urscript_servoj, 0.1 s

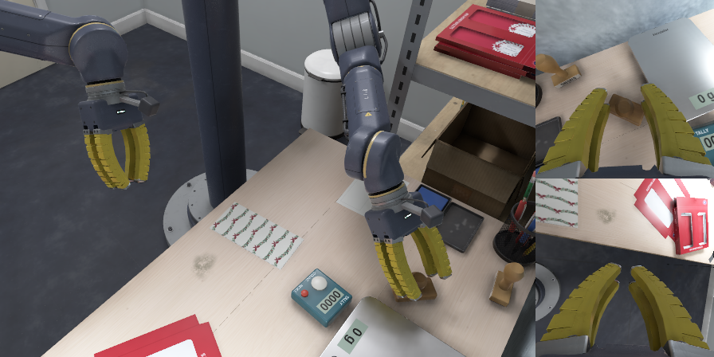R joints 70 51 -101 121 55 -82 67, 561 -246 859, 53 1 -85, 57 -74 34, 15. L joints 41 6 -27 56 9 -68 66, 837 222 769, 67 24 -71, 33 -94 0, 53. Camera 1158 -138 1434, -68 17 -71, 25 97 0
servoj([1.2268, 0.8822, -1.7658, 2.1204, 0.9637, -1.4227, 1.1752]) # right
rq_move(220) # right
servoj([0.7082, 0.0979, -0.4764, 0.9802, 0.1522, -1.1846, 1.1483]) # left
rq_move(133) # left

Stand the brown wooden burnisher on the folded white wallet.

rq_move(223) # right
servoj([0.7057, 0.0990, -0.4765, 0.9835, 0.1504, -1.1835, 1.1497]) # left
rq_move(225) # left
